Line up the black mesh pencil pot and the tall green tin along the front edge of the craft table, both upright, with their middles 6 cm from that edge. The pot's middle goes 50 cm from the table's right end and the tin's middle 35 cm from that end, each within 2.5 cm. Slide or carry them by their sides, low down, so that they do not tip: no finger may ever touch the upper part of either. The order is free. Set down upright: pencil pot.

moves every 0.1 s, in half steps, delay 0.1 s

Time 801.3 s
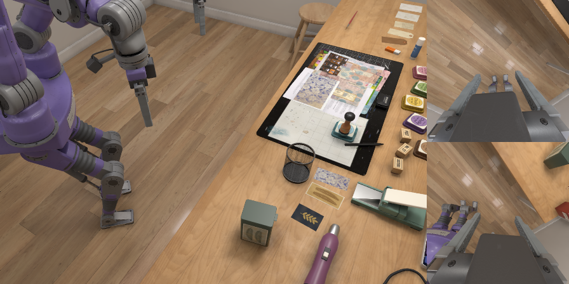C548 R456631394500600500525500403080e363562440 L484643518500600500525500403080e381582524

hold
R510508500500500497500
R527518499501502492500
R550534499503504485500
R568548500506506478500
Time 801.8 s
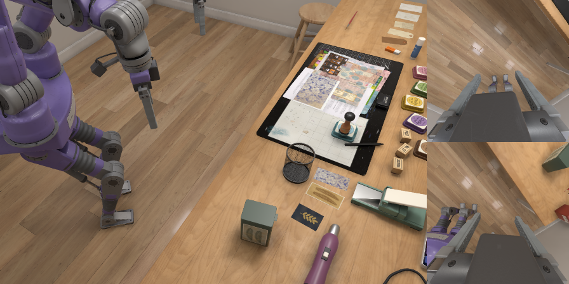C548 R462635394506600501524500403080e365563439 L484643518500600500525500403080e381582524

R583558499506508475500
R590564499506510472500
R593566499505508471500
R594564501504508469500
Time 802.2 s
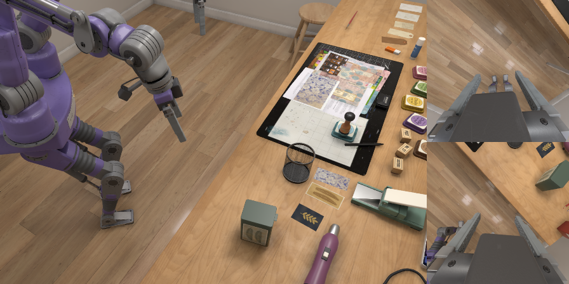C548 R481649394526596505518500402080e374565435 L484643518500600500525500403080e381582524

R594564501504508469500
R593564499504508469500
R593564499502508470500
R593564499502510470500
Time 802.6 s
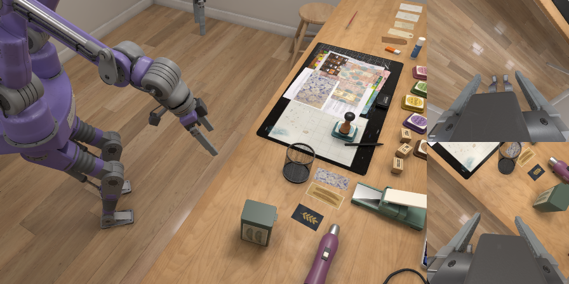C548 R502663395547588506512500401080e385570431 L484643518500600500525500403080e381582524

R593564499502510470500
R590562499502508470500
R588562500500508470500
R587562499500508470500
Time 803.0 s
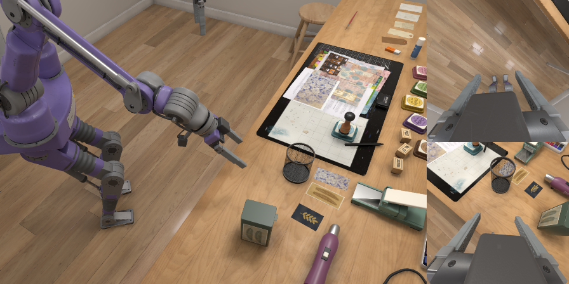C548 R522677395566575504505500400080e399580426 L484643518500600500525500403080e381582524

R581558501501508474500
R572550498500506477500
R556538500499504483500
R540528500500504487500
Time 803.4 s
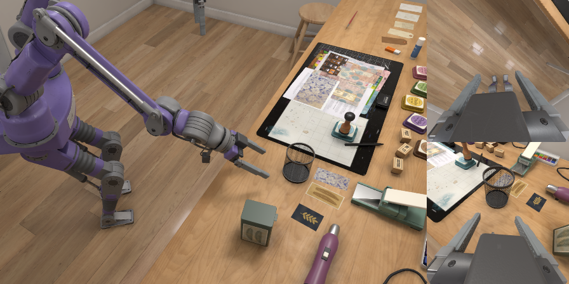C548 R537689395578563501501500400080e411592424 L484644518500600500525500403080e381582524

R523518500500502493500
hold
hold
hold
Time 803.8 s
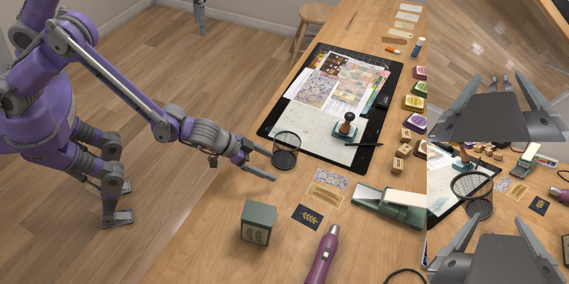C548 R540691395580561500500500400080e413595423 L484643518500600500525500403080e381582524

hold
R489506506
R481512515
R481514535
R488514550
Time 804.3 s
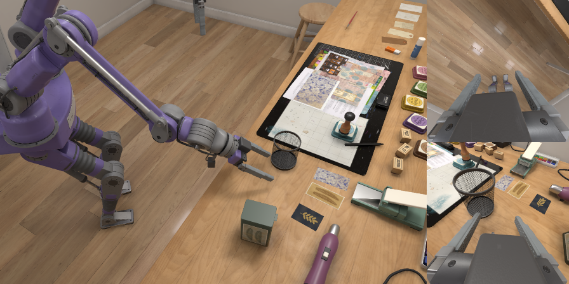C548 R537693398580561500500500400080e413594425 L484643518500600500525500403080e381582524

R502512552499500498500
R516510541
R532512528
R543510517
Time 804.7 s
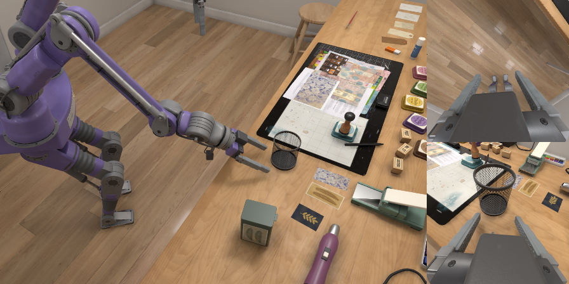C548 R539695407580560499500499400080e415596428 L484643518500600500525500403080e381582524

R546508507
R541506501
R533504500
R523502500
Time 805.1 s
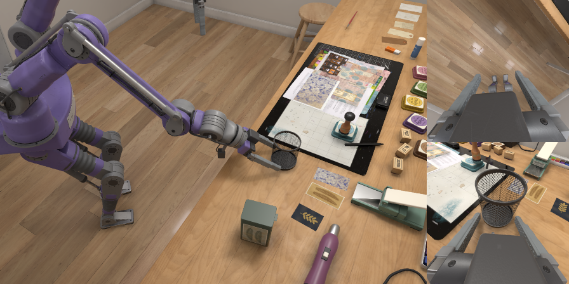C548 R548697409580560500500500400080e419601428 L484643518500600500525500403080e381582524

R512500499
hold
R500500500
hold
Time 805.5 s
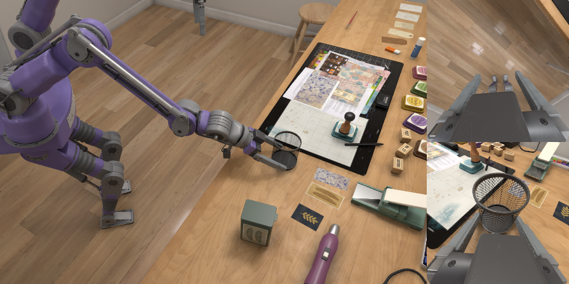C548 R550697409580560500500500400080e419602428 L484643518500600500525500403080e381582524

R500500500500500500494
hold
hold
hold
R500500500500500500494
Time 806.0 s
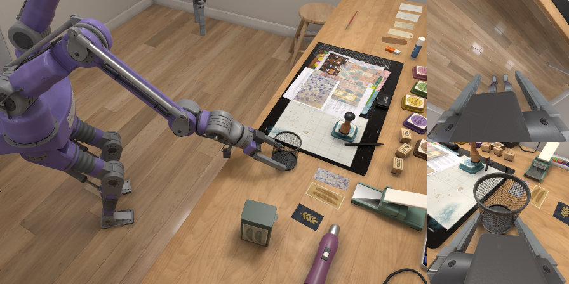C548 R550697409580560500500500400078e419602428 L484643518500600500525500403080e381582524

hold
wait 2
R489492499
R475484497
R451486492502500499500
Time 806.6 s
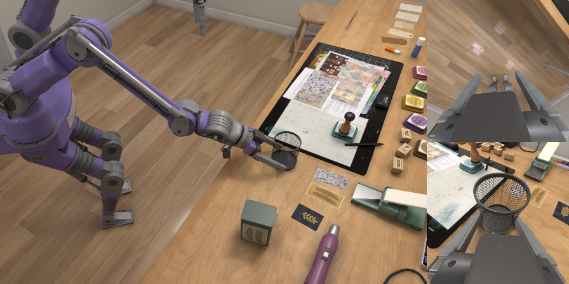C548 R549696409580560500500500400078e418600428 L484644518500600500525500403080e381582524

R433492488
R421496485
R416498486
R423500488
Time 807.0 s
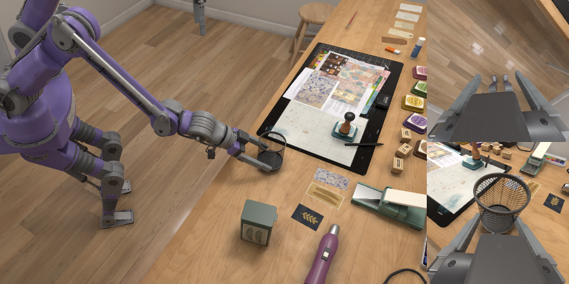C548 R534694406580560500500500400078e411591428 L484643518500600500525500403080e381582524

R433502488
R446506491
R458508492
R474512495
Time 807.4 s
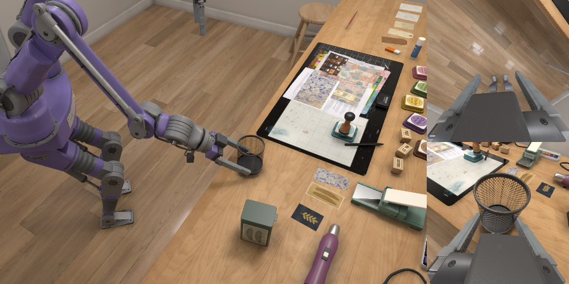C548 R520695404580560500500500400078e407587427 L484643518500600500525500403080e381582524

R487514500
R496508501
hold
hold
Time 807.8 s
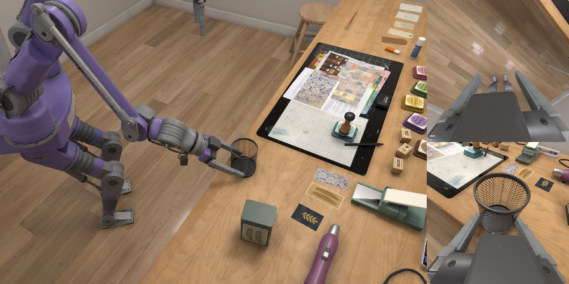C548 R517697403580559500500500400078e408588426 L484643518500600500525500403080e381582524

R502502499501500502510
hold
hold
hold
R500500500
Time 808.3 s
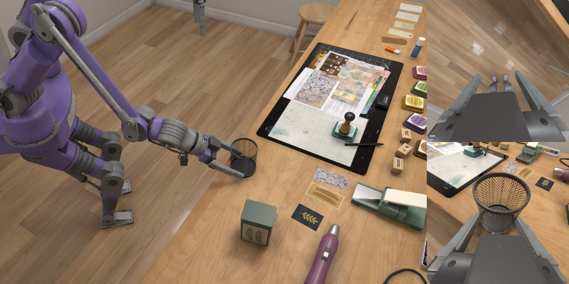C548 R518697403580560500500500400080e408588426 L484643518500600500525500403080e381582524

hold
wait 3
R483498501
R460494498
R439488489498502501500
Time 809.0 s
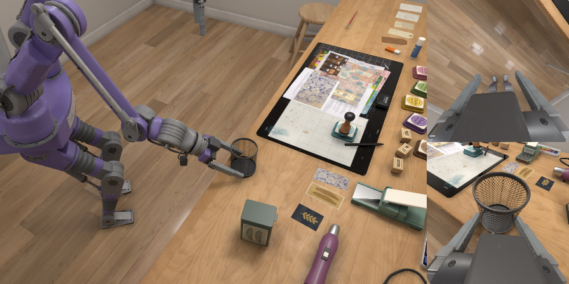C548 R515697403580560500500500400080e406586426 L484644518500600500525500403080e381582524

R425484477498504501500
R427482460500506500500
R436482443500506500500
R456482423500508500500
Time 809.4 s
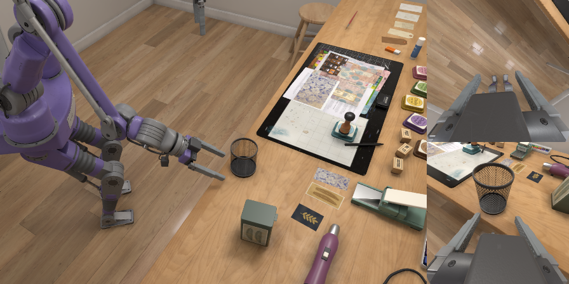C548 R500693396580560497496500400080e399580424 L484643518500600500525500403080e381582524

R475482405500510500500
R491484396501514502500
R501486393501516502500
R505488395498520501500
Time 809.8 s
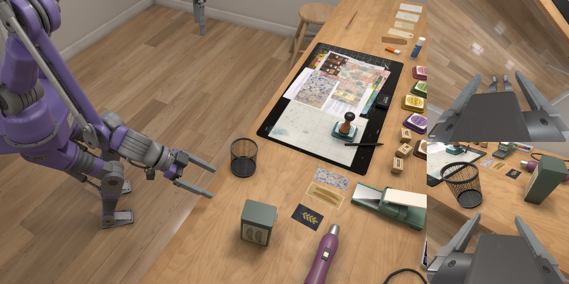C548 R496690375579561491488500401080e396580418 L484643518500600500525500403080e381582524

R504492401498522501500
R510496421500520500500
R519500445500518500500
R527502466500512500500
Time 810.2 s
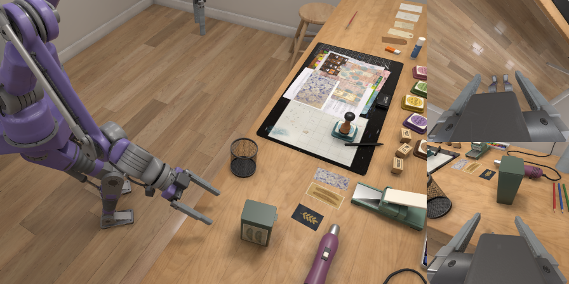C548 R498688356576561479474500404080e398582414 L484643518500600500525500403080e381582524

R528504481498508501500
R517502489
hold
hold
